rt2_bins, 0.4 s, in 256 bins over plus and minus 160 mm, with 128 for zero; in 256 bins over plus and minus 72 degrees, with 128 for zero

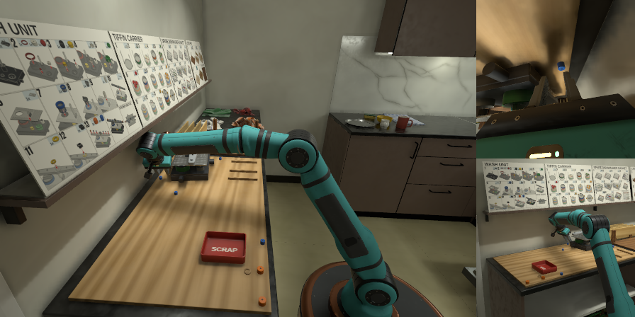R 931 -336 52, 4 -58 -81, 100 8 0, 31. Camera 575 646 579, 1 -91 -42, -100 -2 2

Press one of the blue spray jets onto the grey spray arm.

0 128 126 127 129 128 128 183
